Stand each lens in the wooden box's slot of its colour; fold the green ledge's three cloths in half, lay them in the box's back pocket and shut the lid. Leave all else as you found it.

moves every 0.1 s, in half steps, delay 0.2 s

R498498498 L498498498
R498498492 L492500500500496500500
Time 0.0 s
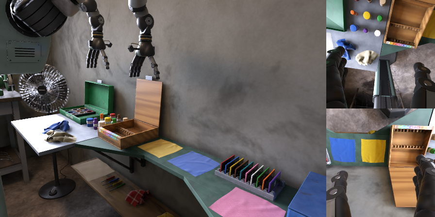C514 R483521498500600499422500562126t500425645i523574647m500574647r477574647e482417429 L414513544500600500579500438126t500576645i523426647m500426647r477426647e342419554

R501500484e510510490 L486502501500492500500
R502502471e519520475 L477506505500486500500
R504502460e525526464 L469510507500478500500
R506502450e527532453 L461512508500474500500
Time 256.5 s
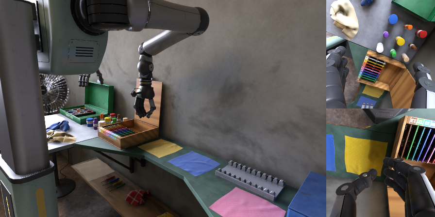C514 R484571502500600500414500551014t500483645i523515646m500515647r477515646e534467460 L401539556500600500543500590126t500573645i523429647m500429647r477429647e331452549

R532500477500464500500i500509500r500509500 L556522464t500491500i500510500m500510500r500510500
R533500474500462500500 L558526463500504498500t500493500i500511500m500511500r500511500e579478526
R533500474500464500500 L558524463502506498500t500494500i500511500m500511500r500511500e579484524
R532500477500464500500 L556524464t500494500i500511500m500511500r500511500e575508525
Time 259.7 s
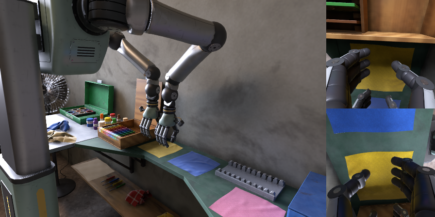C514 R513601489500600500427500431040t500470645i523528646m500528647r477528646e545482441 L491599512499600500572500569041t500530645i523472647m500472647r477472647e439480538

L496502499
hold
hold
hold
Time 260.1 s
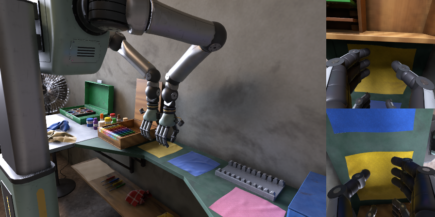C514 R513601489499600500427500431040t500470645i523528646m500528647r477528646e545482441 L491601511500600500572500569041t500530645i523472647m500472647r477472647e440481537

hold
R496498501
R494498501
hold
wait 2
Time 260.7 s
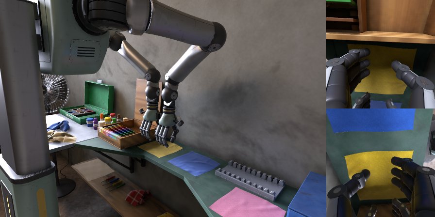C514 R512601489500600500427500431040t500470645i523528646m500528647r477528646e545482442 L491601511500600500572500569041t500530645i523472647m500472647r477472647e440481537

R498502500 L498502498
R500508500 L500508500
R500512498500498498500 L500512500
R500516498 L500514500e494522499
R498518500 L498516500e494528499
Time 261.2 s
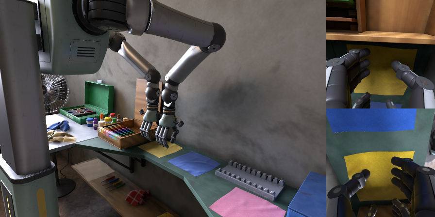C514 R513602489500600500428500431040t500470645i523528646m500528647r477528646e545482442 L491602511500600500572500569041t500530645i523472647m500472647r477472647e440482537

R498518500 L498518500e495526497
R500516500502498500500 L500518502
R502516498 L498516500
R500512498 L498512500500500498500
